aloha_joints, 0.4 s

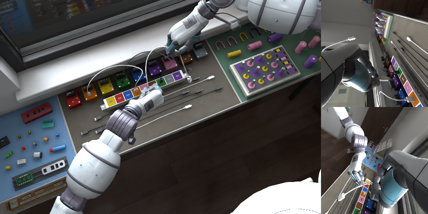R joints 106 51 -100 96 133 -56 -60, 651 -125 363, -1 16 -99, -3 99 16, 0, tips 24 50 134, 28 65 136, 9 56 79. L joints 40 39 -50 116 42 -37 -50, 645 -2 178, 77 -15 -62, 8 99 -15, 0, tips 22 -48 153, 25 -68 156, 9 -56 81. Torso joints 557. Base. Camera 148 151 1299, 34 -14 -93, -39 -92 0
[0.700, 0.688, -0.874, 2.027, 0.738, -0.638, -0.869, 0.00, 0.022, -0.048, 0.153, 0.025, -0.068, 0.156, 0.009, -0.056, 0.081, 1.854, 0.888, -1.742, 1.683, 2.323, -0.985, -1.052, 0.00, 0.024, 0.050, 0.134, 0.028, 0.065, 0.136, 0.009, 0.056, 0.079, 0.557, 0.000, 0.000, 0.000]

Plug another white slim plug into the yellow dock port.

[0.725, 0.853, -0.847, 2.010, 0.898, -0.529, -0.941, 0.00, 0.022, -0.056, 0.151, 0.027, -0.056, 0.153, 0.009, -0.055, 0.079, 1.782, 0.785, -1.714, 1.586, 2.372, -0.928, -1.115, 0.00, 0.025, 0.061, 0.128, 0.030, 0.055, 0.130, 0.009, 0.056, 0.079, 0.556, 0.000, 0.000, 0.000]
